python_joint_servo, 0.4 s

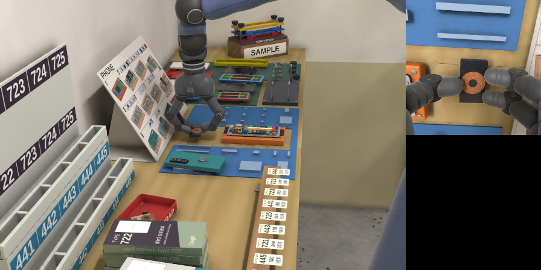R joints 110 28 -120 84 -71 19 111, 884 -207 27, 0 0 -100, 83 56 0, 25, tips 0 -25 158, 15 23 161, -15 23 161. Torso joints 549. Camera -144 774 657, 65 -64 -41, -71 -70 -4
arm.servo_j([1.914, 0.487, -2.102, 1.474, -1.237, 0.331, 1.942])
arm.gripper.move(0.025)
arm.move_thumb(0.000, -0.025, 0.158)
arm.move_index(0.015, 0.023, 0.161)
arm.move_middle(-0.015, 0.023, 0.161)
torso.move(0.549)

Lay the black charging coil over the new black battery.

arm.servo_j([1.976, 0.575, -2.109, 1.590, -1.259, 0.329, 1.956])
arm.gripper.move(0.024)
arm.move_thumb(0.000, -0.024, 0.158)
arm.move_index(0.015, 0.022, 0.160)
arm.move_middle(-0.015, 0.022, 0.160)
